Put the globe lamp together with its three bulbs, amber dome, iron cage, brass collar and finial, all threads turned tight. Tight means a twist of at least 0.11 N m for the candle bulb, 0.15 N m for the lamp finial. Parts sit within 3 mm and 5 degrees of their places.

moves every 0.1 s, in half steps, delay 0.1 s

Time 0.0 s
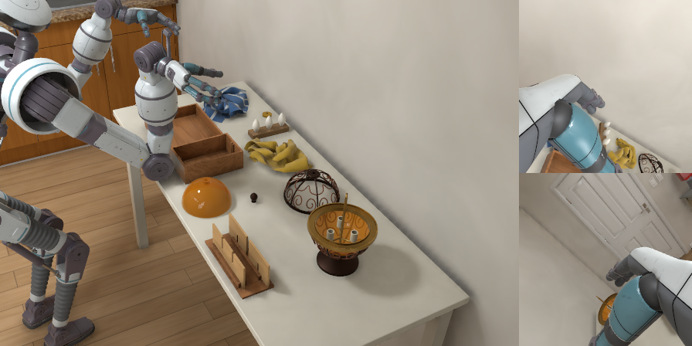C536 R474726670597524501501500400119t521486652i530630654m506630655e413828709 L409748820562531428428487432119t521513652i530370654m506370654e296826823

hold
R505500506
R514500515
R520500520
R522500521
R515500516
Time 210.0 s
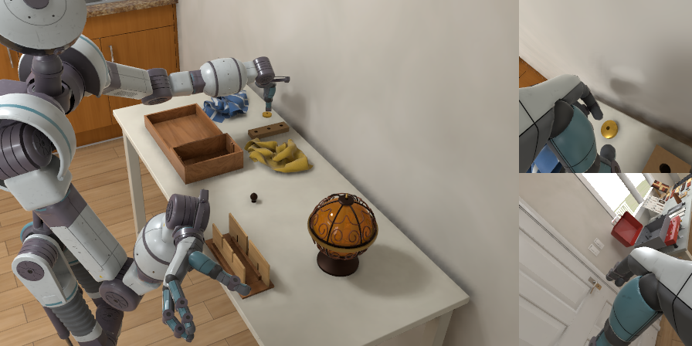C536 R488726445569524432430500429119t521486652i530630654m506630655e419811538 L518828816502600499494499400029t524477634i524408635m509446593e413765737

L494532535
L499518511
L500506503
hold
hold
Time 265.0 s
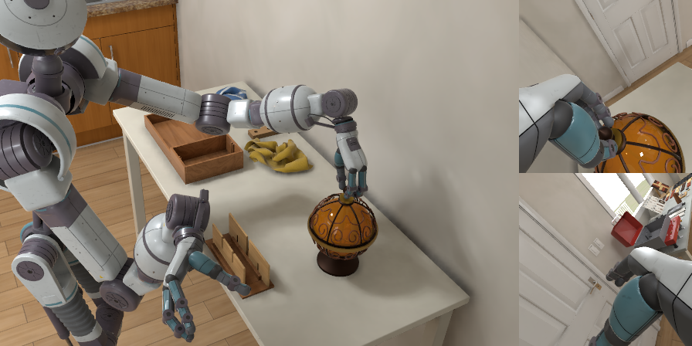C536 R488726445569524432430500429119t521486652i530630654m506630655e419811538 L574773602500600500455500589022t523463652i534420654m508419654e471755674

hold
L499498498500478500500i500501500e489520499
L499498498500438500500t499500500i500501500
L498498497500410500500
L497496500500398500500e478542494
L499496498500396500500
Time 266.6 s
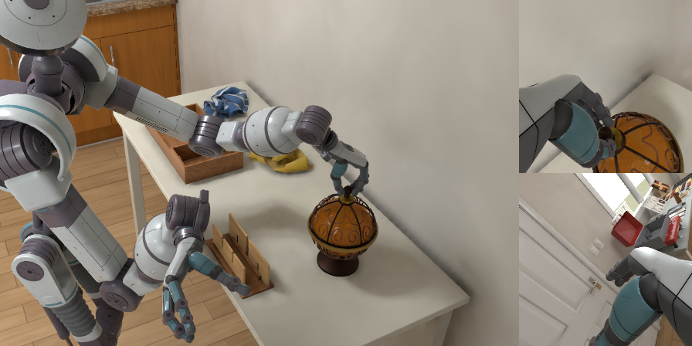C536 R488726445569524432430500429119t521486652i530630654m506630655e419811538 L574772601499600500404499472019t522460652i533422653m509420654e468767662

L501504504497608500500t499492498i500504499m500505498
L502504503497606500500t499489497i499506499m499507498
L502504503497604500500t500488496i499506498m499507497
L501502502498602501500t500489497i499505499m500506498
L503502500498574501500t500495499i500502499m500502499
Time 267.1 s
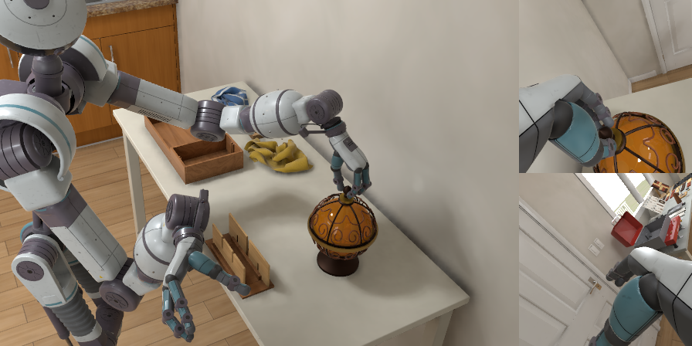C536 R488726445569524432430500429119t521486652i530630654m506630655e419811538 L573773602500600501422499563018t522460652i534422654m509421654e468761675

L503502500498536501500t500501500i501500500m501500500
L500502500498508501500i500499500m500499500
Lt499501500i500499500m500498500
Li499498500
Lt500501500i500498500m500498500
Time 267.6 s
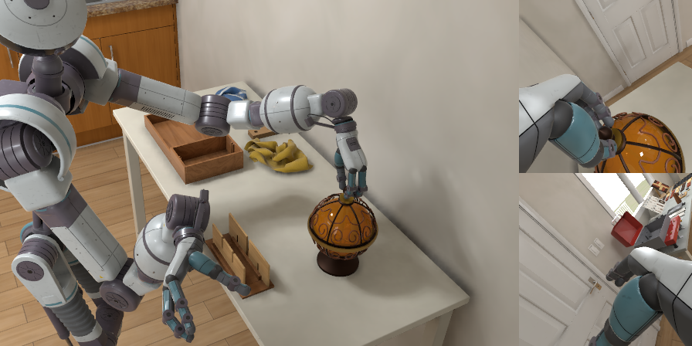C536 R488726445569524432430500429119t521486652i530630654m506630655e419811538 L573773602500600501455499589021t523462652i534420654m509419654e471756673

L502500499500472500500
L499498498500434500500i501500500
L496498498500408500500i500501500m500501500
L498496497500400500500
L499496496500396500500t500501500
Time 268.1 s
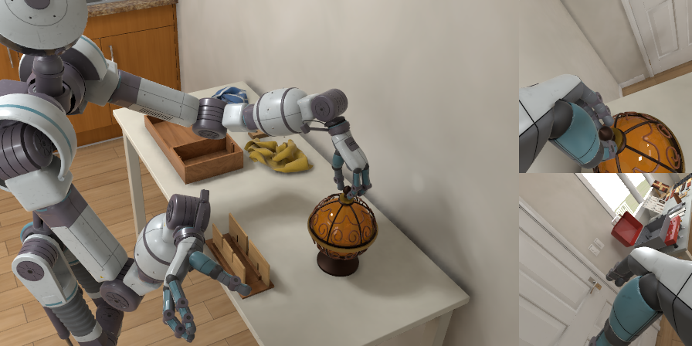C536 R488726445569524432430500429119t521486652i530630654m506630655e419811538 L573773602499600500425499566024t522463653i534419654m509417654e468761676

L502498496500392500500
L502500496500388500500t499500501i500499501m500501501
L502502496503386500500t499498501m500504501
L499500496503400500500i500499500
L499498496504440499500t500497499i499503499m500501499
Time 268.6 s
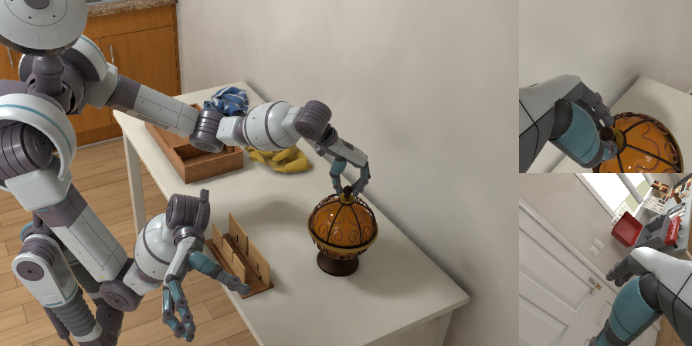C536 R488726445569524432430500429119t521486652i530630654m506630655e419811538 L574772601499600498401499486024t522464653i534419655m509419654e468766663

L500500500504490499500t501492497i499506498m500504497
L500506503503548500500t501486495i499508498m500507496
L498506504502592499500t501489497i500505499m500506498
L499504506499610498500t501491498e481502590
L499504506499612498500t500490497i499505499m500506498
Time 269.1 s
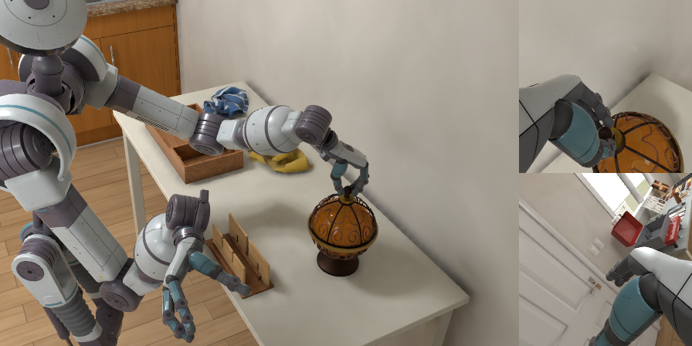C536 R488726445569524432430500429119t521486652i530630654m506630655e419811538 L573772601499600501401500483018t522460652i534422654m509420654e468766663

L501504504497608500500t500488497i499506499m500507498
L502504503497604500500t499487496i499507498
L502502503497602500500m500507497
L502502503498600501500
L503502500498572501500
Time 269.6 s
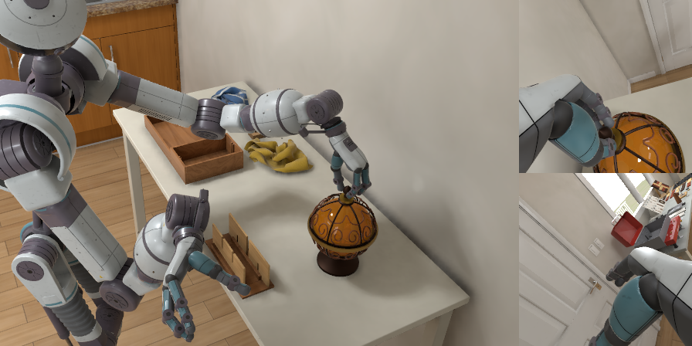C536 R488726445569524432430500429119t521486652i530630654m506630655e419811538 L573773602500600501429499570018t522460652i534422654m509420654e468760676

hold
L502502499498508501500
hold
hold
Lt499488497i499505499m500506499
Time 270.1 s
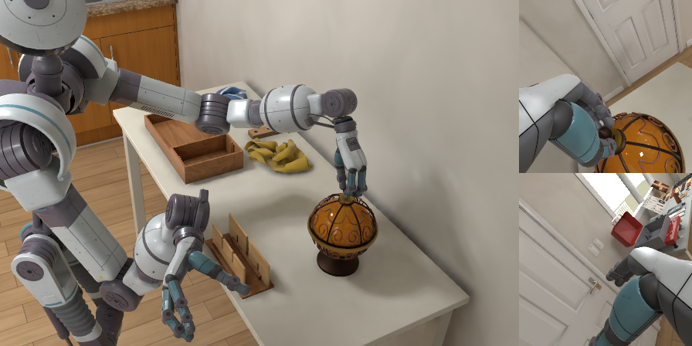C536 R487726445569524432430500429119t521486652i530630654m506630655e419811538 L573773602500600500455500589018t523460652i534423654m509421654e471755674

Lt500495498i499502499m500503499
Lt500501500i500499500m500500499
Lm500499500
Li500499500m500499500
Lt500500499i500499500m500498500
L500500500500498500500t500501500i500498500
L500500500500472500500e486526498
